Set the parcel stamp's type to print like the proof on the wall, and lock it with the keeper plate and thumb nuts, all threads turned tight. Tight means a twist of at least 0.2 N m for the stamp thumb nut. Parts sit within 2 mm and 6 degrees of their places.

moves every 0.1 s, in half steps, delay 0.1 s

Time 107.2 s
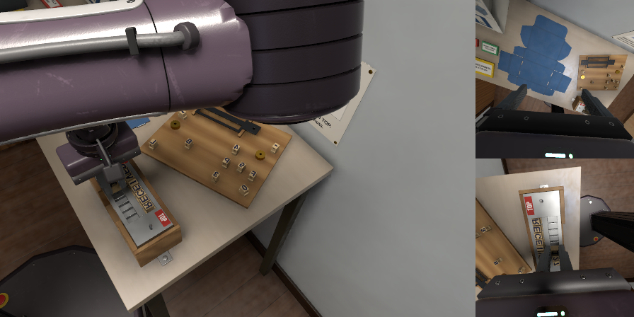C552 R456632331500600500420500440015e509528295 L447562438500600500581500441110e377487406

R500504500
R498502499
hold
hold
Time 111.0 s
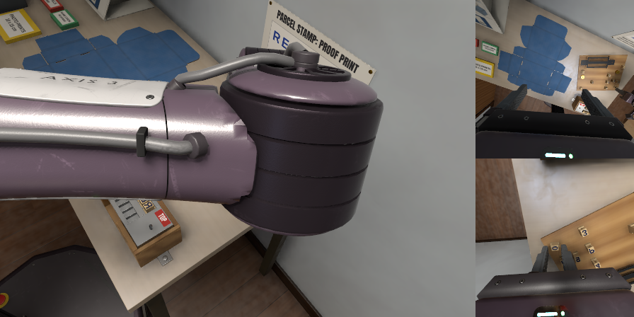C552 R517647345500600500439500579025e511538282 L447562438499600500581500441110e377487406

R497504501
R498502499
hold
hold
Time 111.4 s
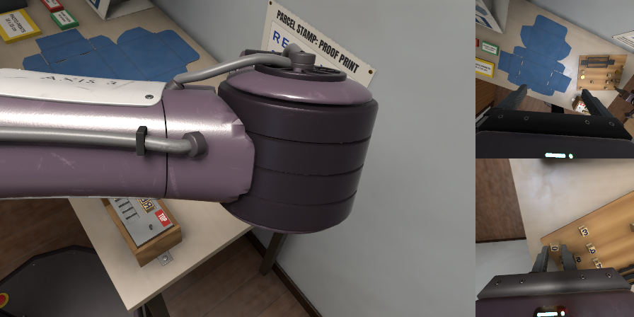C552 R517648345500600500440500580025e511539283 L447562438500600500581500441110e377487406

hold
R498508499
R498518499500498500500
R498522499
R497522501500500500475
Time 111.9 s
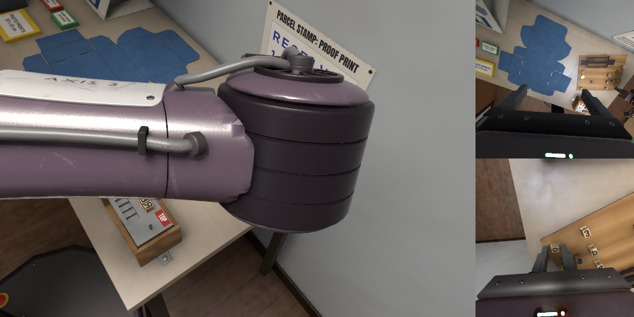C552 R518651345500600500439500579025e511540283 L447562438499600500581500441110e377487406

hold
R496502500
hold
R496498498
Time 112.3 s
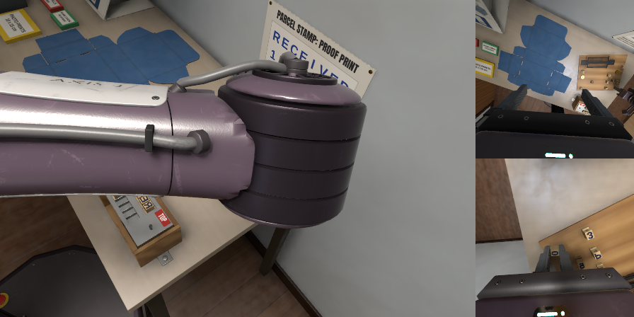C552 R518654345500600500439500579016e511541285 L447562438499600500581500441110e377487406

hold
R498496499
R498482499
R497462501e501478498
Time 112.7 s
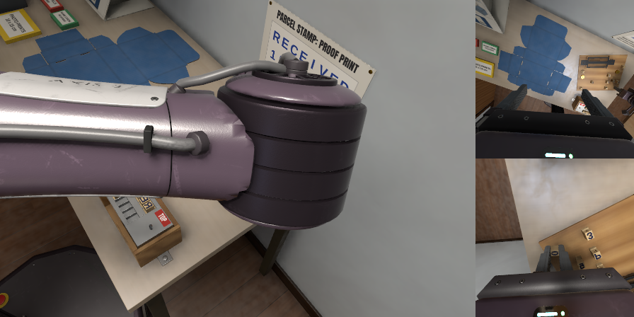C552 R517653345500600500439500579015e511541284 L447562438500600500581500441110e377487406

R498434499
R495416498500498500500
R479418493500486500500
R461434489500472500500
